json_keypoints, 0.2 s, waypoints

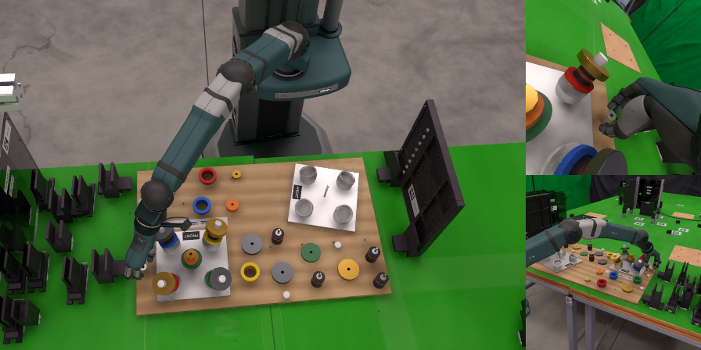R 633 -523 43, 1 -1 -100, 73 -69 1, 32, tips 15 23 124, 21 70 126, 4 70 125. Base. Camera 1157 -405 1448, -46 15 -88, 22 97 6
{"arm": {"points": [632.4, -521.7, 163.0, 614.4, -504.9, 42.8, 651.9, -540.4, 43.3], "thumb": [15.1, 23.5, 124.2], "index": [21.1, 69.8, 125.6], "middle": [4.2, 70.4, 125.4]}, "base": [0.0, 0.0, 0.000]}

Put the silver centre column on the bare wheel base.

{"arm": {"points": [632.5, -521.7, 163.0, 615.2, -505.2, 42.8, 651.8, -539.7, 43.3], "thumb": [15.1, 25.5, 124.3], "index": [21.0, 66.9, 125.6], "middle": [4.2, 67.9, 125.4]}}
